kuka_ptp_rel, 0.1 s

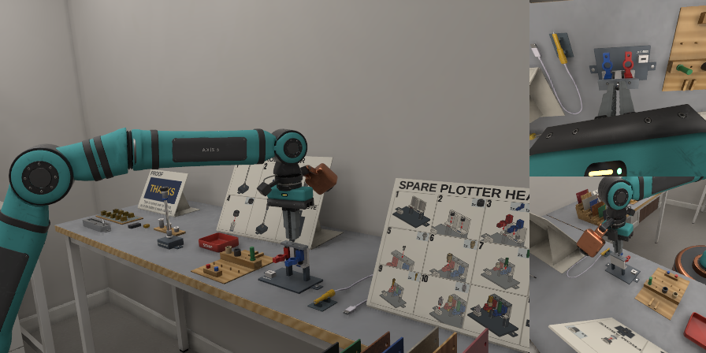R joints 10 21 74 0 85 -37, 858 -147 127, 0 0 -100, -45 89 0, 8. Camera 286 -1141 491, 45 88 -18, 88 -46 -8

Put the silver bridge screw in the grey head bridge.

PTP_REL {A1 -0.02, A2 0.00, A3 0.14, A4 0.00, A5 -0.14, A6 0.02}
GRIP(0.0)
